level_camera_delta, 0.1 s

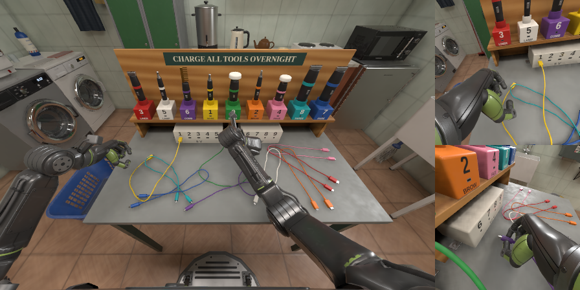R 152 509 475, 2 89 45, 100 -4 2, 1, tips 18 35 106, 19 56 107, 7 45 62, -10 44 55, -22 42 51. L -334 441 352, 43 89 16, 29 3 -96, 17, tips 18 -25 106, 17 -69 108, 6 -44 74, -10 -40 66, -21 -39 60. Base. Head 0 46. Camera 555, 0 72 69, 100 0 0

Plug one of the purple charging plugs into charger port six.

R501513515500501500499t502519489i504481486m500500500r500500499l501500500 L500500500500500500501t500500500m500500500r500500500l500500499 E499500
